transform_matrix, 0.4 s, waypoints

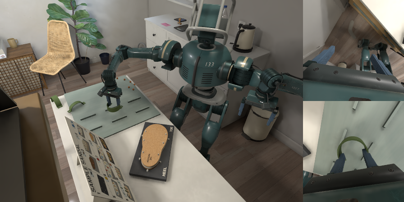R 402 -400 98, 1 0 -100, 22 -98 0, 53. L 258 343 252, 0 0 -100, 0 -100 0, 110. Base. Camera 1037 317 876, -64 -44 -63, -55 83 -2
right matrix: 0.976 0.215 0.008 0.402 0.215 -0.977 -0.001 -0.400 0.007 0.002 -1.000 0.098; gripper: 0.053
left matrix: 1.000 0.001 0.004 0.258 0.001 -1.000 0.002 0.343 0.004 -0.002 -1.000 0.252; gripper: 0.110
base: 0.000 0.000 0.000

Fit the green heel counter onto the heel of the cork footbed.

right matrix: 0.975 0.220 0.009 0.441 0.220 -0.975 0.002 -0.310 0.009 0.000 -1.000 0.107; gripper: 0.057
left matrix: 1.000 0.002 0.000 0.259 0.002 -1.000 0.001 0.343 0.000 -0.001 -1.000 0.252
base: 0.000 -0.001 0.000
